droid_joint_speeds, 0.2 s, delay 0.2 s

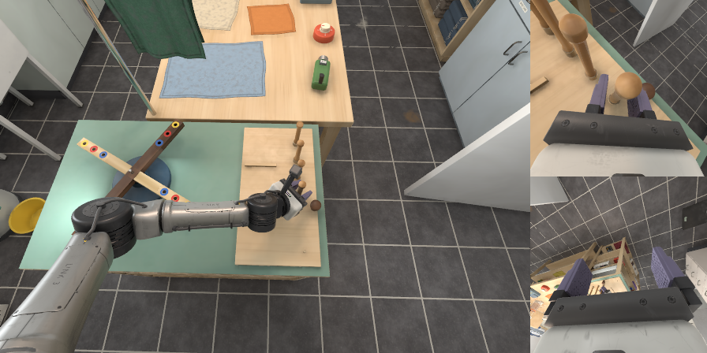R joints 125 24 61 122 -115 -84 129, 38 -607 479, 7 -12 -99, -97 20 -10, 94. L joints 50 19 -93 97 3 -39 -120, 477 -93 64, 55 -63 -56, -75 -66 0, 32. Torso joints 752. Base. Head 2 66. Camera 219 2 738, 41 1 -91, 3 -100 0

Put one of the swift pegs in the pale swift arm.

[0.00, 0.00, 0.00, 0.00, 0.00, 0.00, 0.00, 0.00, 0.00, 0.00, 0.00, 0.00, 0.00, 0.00, 0.00, 1.00, 0.000, 0.000, 0.000, 0.00, 0.00, 0.00]
